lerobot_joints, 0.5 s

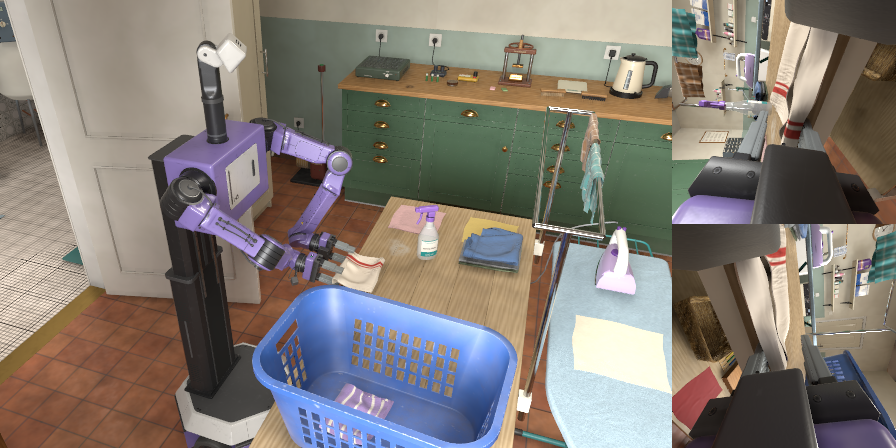R joints 53 -12 49 75 -152 -121 79, 409 101 825, 98 5 -21, 21 1 98, 47. L joints 76 19 14 109 -146 -136 123, 406 239 824, 98 4 -21, -21 -1 -98, 45. Torso joints 841. Base. Camera 967 -1387 2032, -30 79 -53, 94 35 -1
{"right_j1.pos": 52.8, "right_j2.pos": -11.6, "right_j3.pos": 49.1, "right_j4.pos": 75.3, "right_j5.pos": -152.1, "right_j6.pos": -121.0, "right_j7.pos": 79.3, "right_grip.pos": 50, "left_j1.pos": 75.6, "left_j2.pos": 18.8, "left_j3.pos": 14.4, "left_j4.pos": 109.1, "left_j5.pos": -146.2, "left_j6.pos": -135.9, "left_j7.pos": 122.6, "left_grip.pos": 48, "t1.pos": 841.2, "forward.pos": 0.0, "left.pos": 0.0, "turn_left.pos": 0.0}

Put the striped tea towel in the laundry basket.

{"right_j1.pos": 51.3, "right_j2.pos": -11.9, "right_j3.pos": 48.6, "right_j4.pos": 74.8, "right_j5.pos": -152.2, "right_j6.pos": -122.2, "right_j7.pos": 80.2, "right_grip.pos": 47, "left_j1.pos": 73.8, "left_j2.pos": 19.7, "left_j3.pos": 15.1, "left_j4.pos": 109.0, "left_j5.pos": -146.1, "left_j6.pos": -137.9, "left_j7.pos": 123.1, "left_grip.pos": 45, "t1.pos": 841.2, "forward.pos": 0.0, "left.pos": 0.0, "turn_left.pos": 0.0}
